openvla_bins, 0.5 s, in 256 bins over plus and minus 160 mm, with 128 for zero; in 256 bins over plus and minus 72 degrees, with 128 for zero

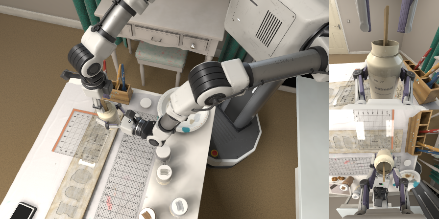R -207 -25 786, -3 46 89, 23 -86 45, 46. L -223 11 868, -92 -37 17, 40 -81 43, 66. Camera 961, 3 -46 -89

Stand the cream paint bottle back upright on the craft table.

128 119 112 128 128 128 122 129 129 128 128 128 128 149
